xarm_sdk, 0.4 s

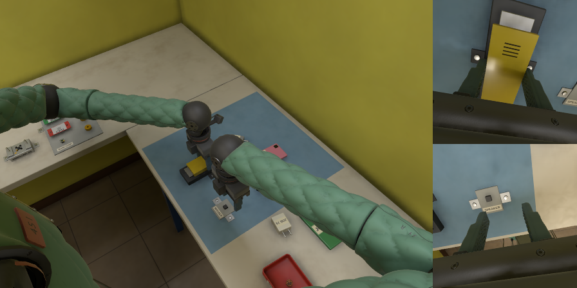R 553 -71 103, 0 -1 -100, -25 -97 1, 50. L 634 120 39, 1 -3 -100, -25 -97 3, 52. Camera 201 -411 922, 44 48 -76, 68 -73 -6
right.set_servo_cartesian([553.0, -71.4, 103.1, 179.7, 0.0, -14.3])
right.set_gripper_position(387)
left.set_servo_cartesian([634.3, 120.4, 39.5, 178.5, -0.8, -14.4])
left.set_gripper_position(399)

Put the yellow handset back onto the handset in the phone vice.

right.set_servo_cartesian([553.1, -71.5, 102.9, 179.8, 0.0, -14.3])
left.set_servo_cartesian([633.8, 120.5, 23.8, 179.6, 0.2, -14.5])
left.set_gripper_position(323)
